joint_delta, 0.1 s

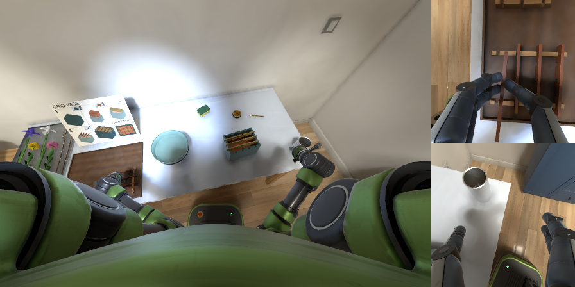R joints 38 -17 134 23 -78 103, 381 -446 218, 19 -49 -85, -87 -49 9, 126, tips 0 -75 146, 12 74 147, -12 74 147. L joints 60 -15 110 20 -61 117, 261 547 68, -13 31 -94, 98 16 -8, 1, tips 0 9 145, 12 -9 147, -12 -8 147. Torso joints 662. Base. Camera 96 0 909, 48 0 -88, 0 -100 0

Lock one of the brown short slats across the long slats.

Ri500500500m500500500 L406485570466460561499t500488494i500510496m500510496 B500500500
